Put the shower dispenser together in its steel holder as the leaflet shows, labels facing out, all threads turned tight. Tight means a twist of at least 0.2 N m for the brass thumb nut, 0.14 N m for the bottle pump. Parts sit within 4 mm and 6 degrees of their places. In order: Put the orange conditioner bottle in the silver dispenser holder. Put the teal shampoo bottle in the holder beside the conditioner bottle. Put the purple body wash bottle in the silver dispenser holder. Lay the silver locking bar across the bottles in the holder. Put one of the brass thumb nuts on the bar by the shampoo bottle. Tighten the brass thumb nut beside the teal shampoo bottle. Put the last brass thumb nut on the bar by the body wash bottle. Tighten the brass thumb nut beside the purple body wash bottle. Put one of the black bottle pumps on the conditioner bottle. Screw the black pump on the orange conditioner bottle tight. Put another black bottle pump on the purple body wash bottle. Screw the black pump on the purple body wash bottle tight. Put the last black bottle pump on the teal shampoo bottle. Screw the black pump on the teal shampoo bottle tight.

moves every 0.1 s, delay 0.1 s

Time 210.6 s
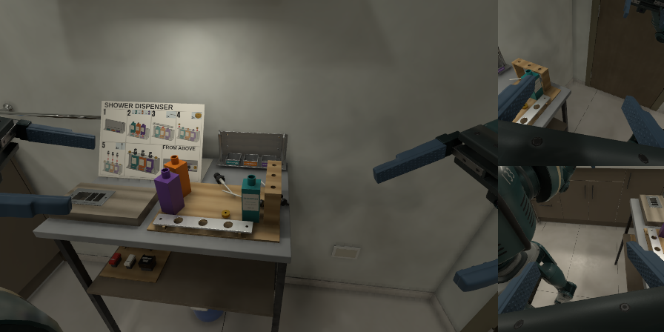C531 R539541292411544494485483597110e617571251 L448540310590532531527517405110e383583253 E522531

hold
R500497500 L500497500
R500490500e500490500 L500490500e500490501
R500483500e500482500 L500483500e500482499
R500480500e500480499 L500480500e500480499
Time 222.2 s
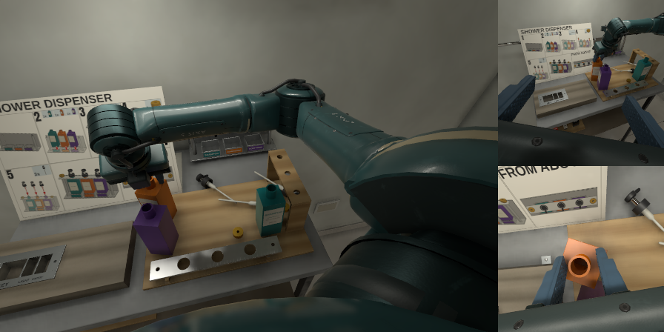C544 R443600338486591538594500534038e522555342 L402534221515532593596517479110e421578136 E460544

R500500500
hold
hold
hold
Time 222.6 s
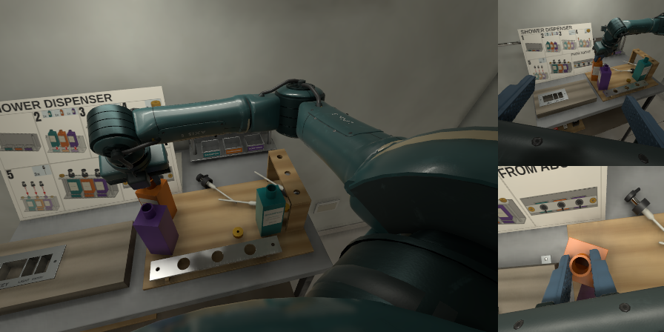C544 R443600338486591538594500534023e522555342 L402534221515532593596517479110e421578136 E460544

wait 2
R500492500
R501484501
R505475506500498500500
R512470514500496500500
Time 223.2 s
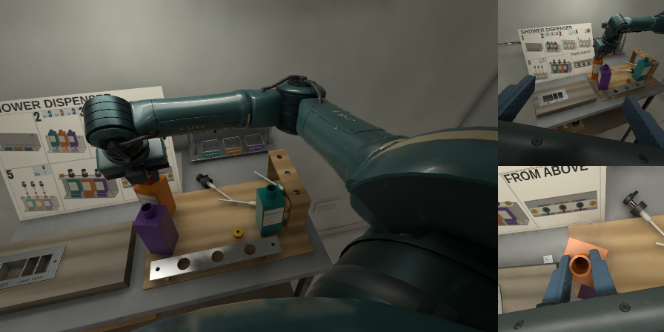C544 R444596338486591538594500535023e522554343 L402534221515532593596517479110e421578136 E460544

R519469522500494500500
R524472528500493500500
R527477532500493500500
R529484533500493500500
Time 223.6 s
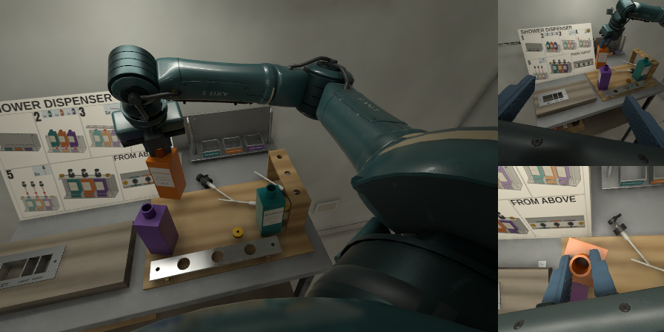C544 R452583349482591536590501543023e532548345 L402534221515532593596517479110e421578136 E460544

R530491534500492500500
R530495535501492500500
R530498535501493500500
R530500535500493500500
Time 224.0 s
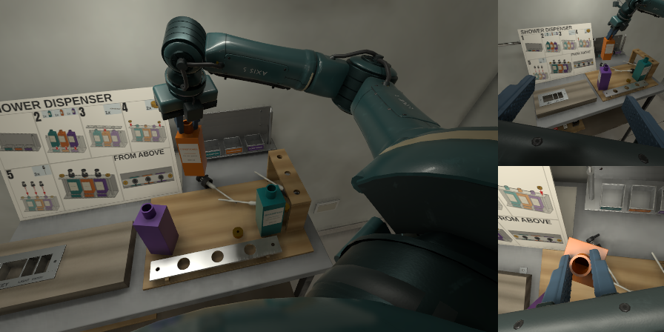C544 R465579364478591534585500553023e549546346 L402534221515532593596517479110e421578136 E460544

R530503535500493500500
R530506535500492500500
R531510535501492500500
R531514535501493500500e524499492
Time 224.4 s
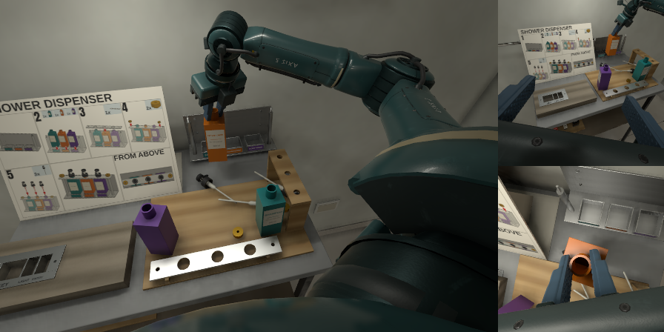C544 R478581380475592531578500563023e562546343 L402534221515532593596517479110e421578136 E460544

R524514528500495500500
R517510520500496500500
R508505510
hold
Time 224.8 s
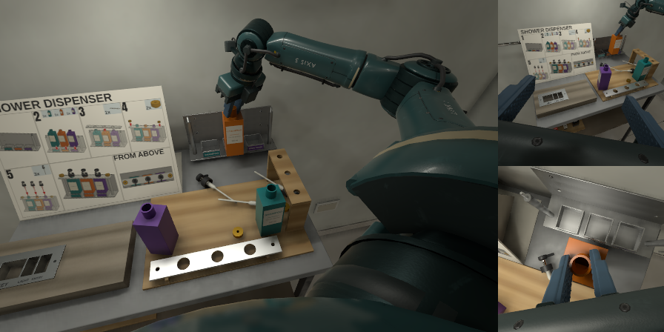C544 R488586391472592529573500568023e570546341 L402534221515532593596517479110e421578136 E460544

R500500500
hold
hold
R499500505
R498501512
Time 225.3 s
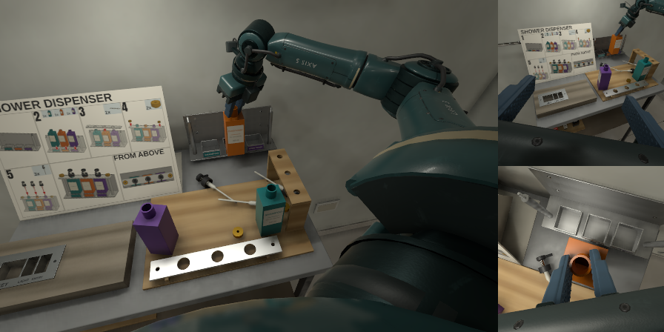C544 R488587391472591529573500568023e570546341 L402534221515532593596517479110e421578136 E460544

R496501519
R495502524500499501500
R495502527
R495503526
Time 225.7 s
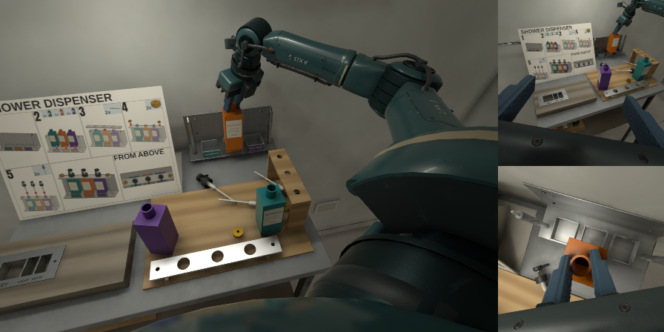C544 R486587400472592529572501569023e565546342 L402534221515532593596517479110e421578136 E460544

R496504519
R498506512
R500506506
R500506502
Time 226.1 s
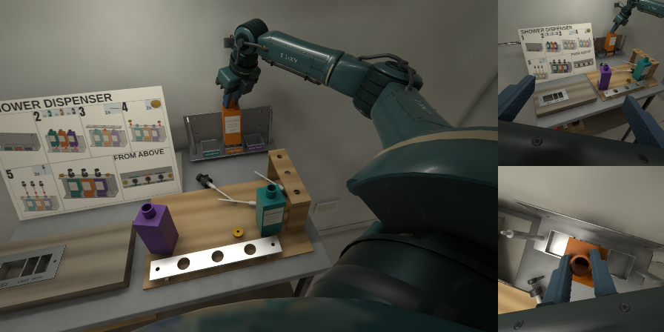C544 R485590407472591529572501569023e559547344 L402534221515532593596517479110e421578136 E460544

hold
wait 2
R500500500
R500502500
R500504500
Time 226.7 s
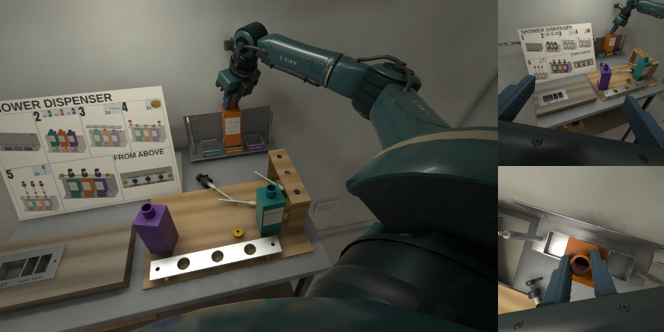C544 R485591407472591529572501569023e559548344 L402534221515532593596517479110e421578136 E460544

R500505500
R500505500
R500505500
R500505500
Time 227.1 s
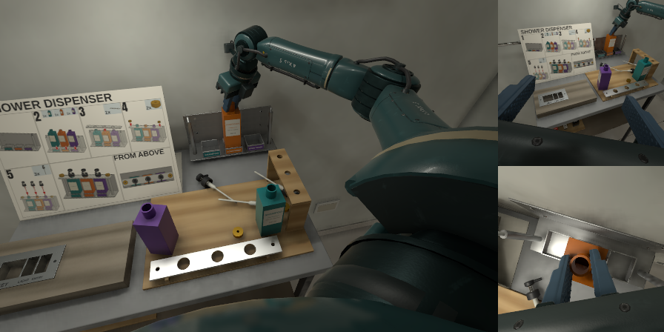C544 R485593407472591529572501569023e559548344 L402534221515532593596517479110e421578136 E460544

R500505500
R500506500
R500506500
R500505500
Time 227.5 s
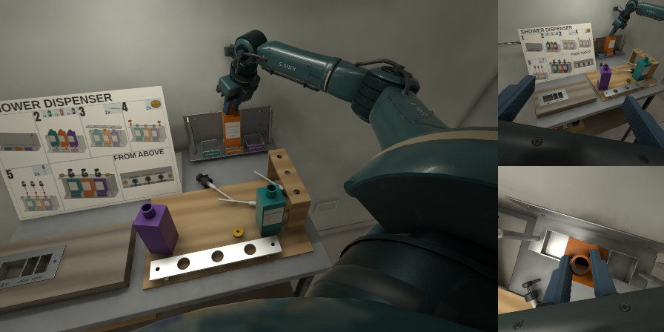C544 R485595407472591529572501569023e559549344 L402534221515532593596517479110e421578136 E460544

R500505499
R500505499
R500505500
R500505500
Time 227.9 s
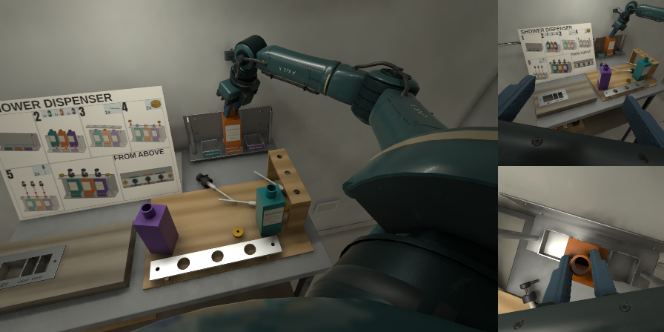C544 R485598407472591529572501569023e559550344 L402534221515532593596517479110e421578136 E460544

R500504500
R500500500
hold
hold
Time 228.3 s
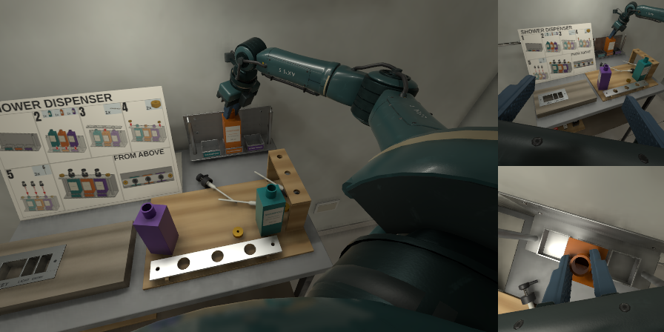C544 R485598407472591529572500569023e559550344 L402534221515532593596517479110e421578136 E460544

hold
hold
hold
R500500500500500500517
hold
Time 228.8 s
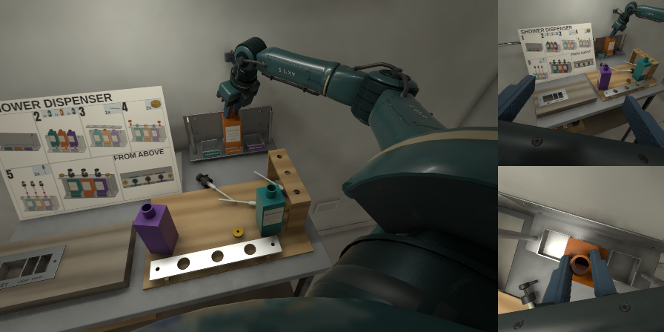C544 R485598407472591529572501569024e559550344 L402534221515532593596517479110e421578136 E460544

hold
hold
hold
hold
R503493497
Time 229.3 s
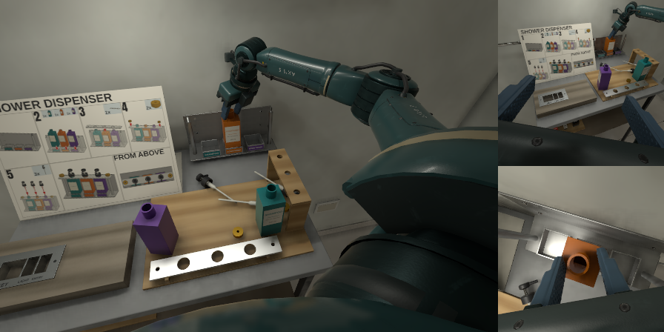C544 R485598407472591529572501569040e559550344 L402534221515532593596517479110e421578136 E460544

R506485493500501500500
R509477484500507500500
R512473474500513500503
R514473465499519500500
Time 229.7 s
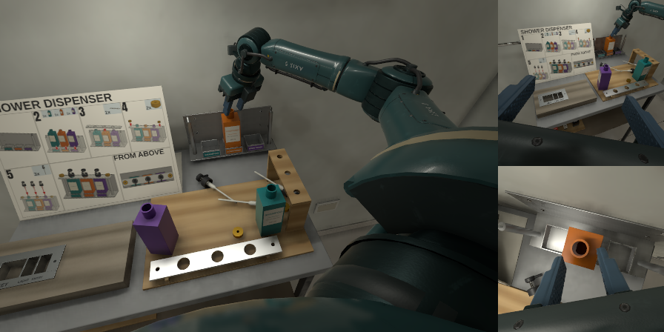C544 R488591402474591531577501564040e563548343 L402534221515532593596517479110e421578136 E460544

R515476459499523499505
R516482455499525499500
R517488452499526499500
R517494450498526499500
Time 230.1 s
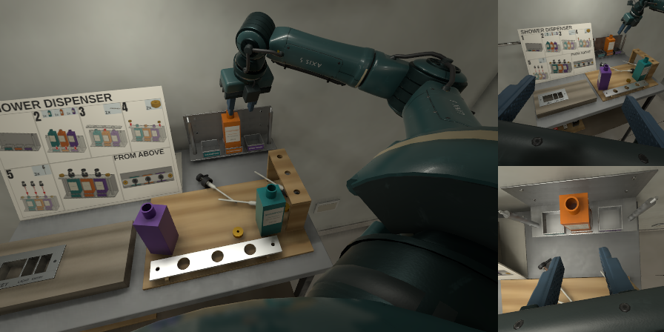C544 R495582384486591538594501534046e572545340 L402534221515532593596517479110e421578136 E460544

R517498449498526499504
R518501449498526499500
R518502449498526500500
R518504449499526500500
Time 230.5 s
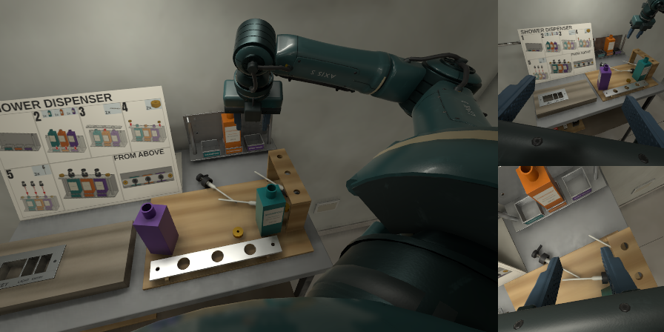C544 R502580363501592539600501496050e576544338 L402534221515532593596517479110e421578136 E460544

R518508449499526499500e495501502
R517513449498526499500e493498504
R515516452498525499500e490496505
R513514461498521499500e493495505
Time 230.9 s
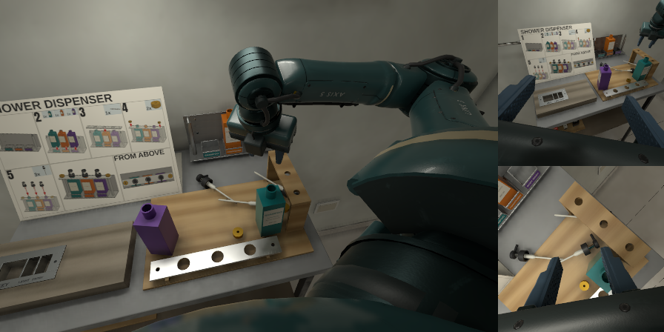C544 R510584341515592536591501459050e575543339 L402534221515532593596517479110e421578136 E460544

R509510472498515500500e494494503
R505506485499508500500e497497502
hold
R500501499
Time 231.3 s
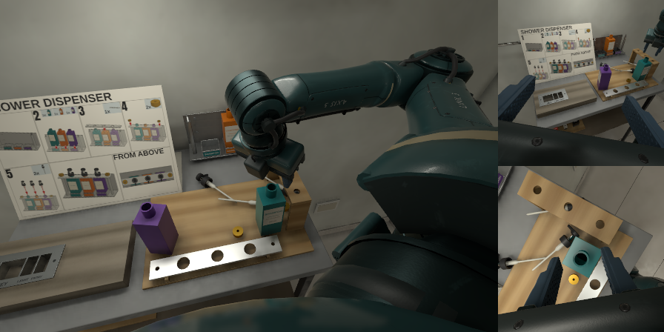C544 R513587331521593531582501443050e572541340 L402533221515532593596517479110e421577136 E460544

hold
R500502500500500500497
R499510499
R497519499500499500494
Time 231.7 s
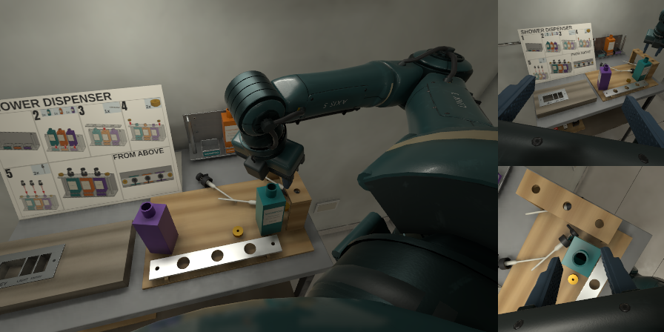C544 R513588331521593531582501443046e572541340 L402533221515532593596517479110e420577136 E460544

R498521500
R500518502499500500495
R501515503
R502513503
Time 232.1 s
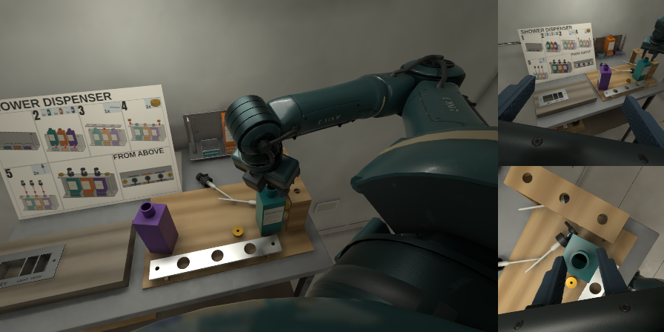C544 R513596331521593531582500443038e572544340 L402533221515532593596517479110e420577136 E460544

R501507501
hold
R500500500
R500500500500499500462
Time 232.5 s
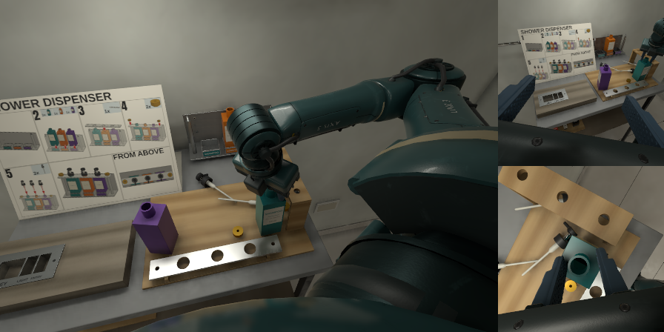C544 R513599332521593531582500443038e572545340 L402533221515532593596517479110e420577136 E460544

hold
R500500500500500500500
hold
hold
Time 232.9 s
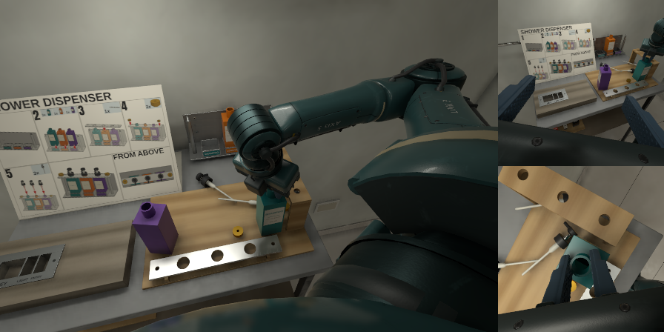C544 R513599332521593531583500444023e573545340 L402533221515532593596517479110e420577136 E460544

hold
R500492500
R499483500
R494472503
R488465507e486482506
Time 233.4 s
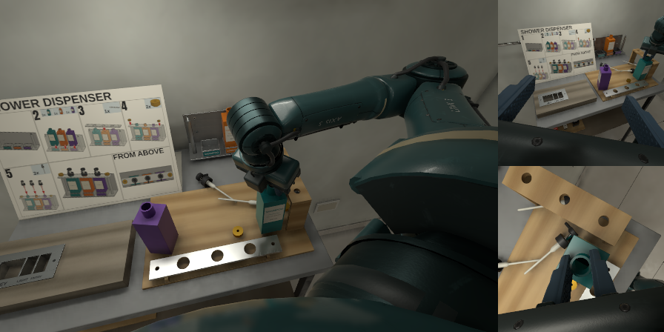C544 R513596332521593531583500444023e572544340 L402533221515532593596517479110e420577136 E460544

R479465515e480475508 Le502498500
R473469522500501500500e477473508
R472479527e478475506
R472489530e479477504
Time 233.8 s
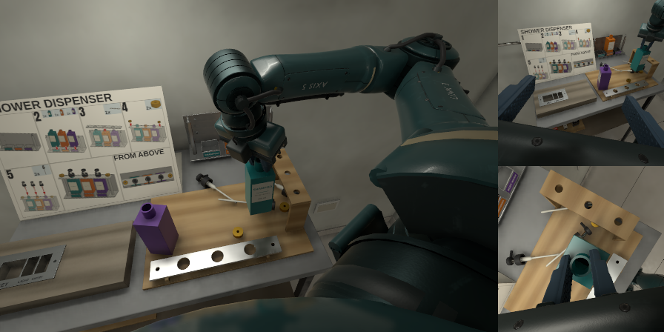C544 R505582338521593530582500443023e565536343 L402534221515532593596517479110e421578136 E460544

R472496534500501500500e478478503
R471499539e477485503
R471502541501501501500
R472505541
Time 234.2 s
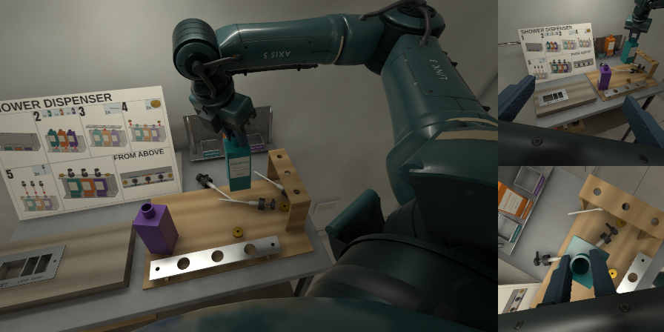C544 R492578352523593529581499442023e555527344 L402534221515532593596517479110e421578136 E460544

R472507542
R473510543
R475512543501500501500
R477514542501501501500
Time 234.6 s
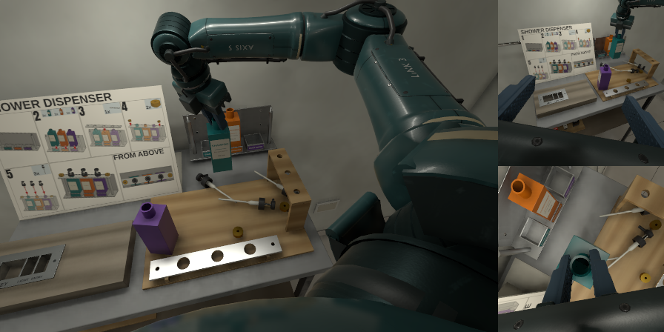C544 R480581370522593530581499441023e543528346 L402534221515532593596517479110e421578136 E460544

R482512535
R487509525
R493505513
hold
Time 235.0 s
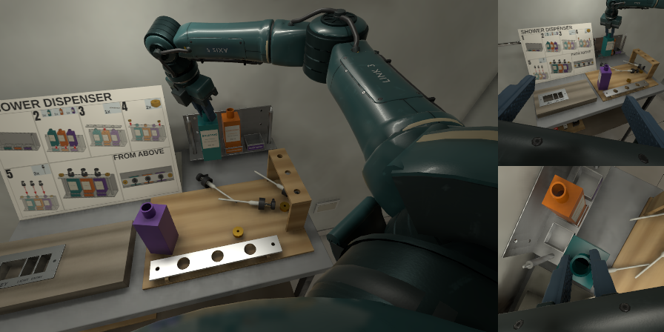C544 R472585385522593530580500440023e532531345 L402534221515532593596517479110e421578136 E460544

R500501500500500500500
hold
hold
hold
R499500506
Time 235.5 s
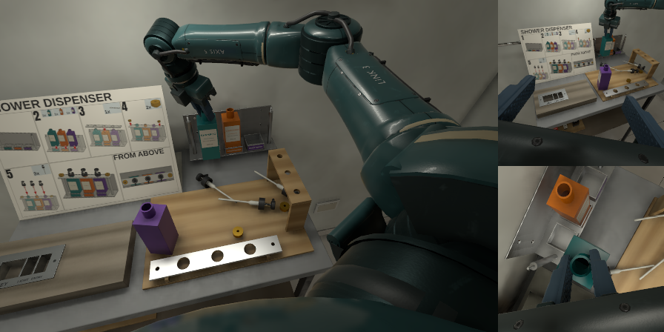C544 R471586386522593530580500440023e531531345 L402534221515532593596517479110e421578136 E460544

R498501513
R496502519500499500500
R495502524
R494502527
